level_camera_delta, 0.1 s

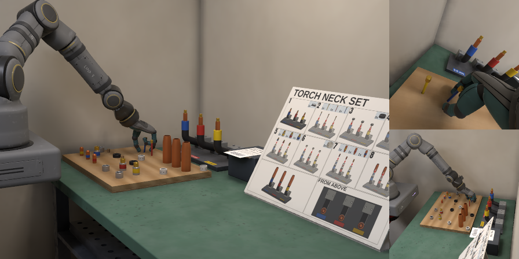R -157 367 1639, -6 97 25, 98 0 22, 15, tips 13 20 104, 13 58 104, 6 37 61. Base. Camera 396, 0 18 98, 100 -1 0

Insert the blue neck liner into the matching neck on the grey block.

R498499500500500500488t500509499i501493499m500500497 B500500500
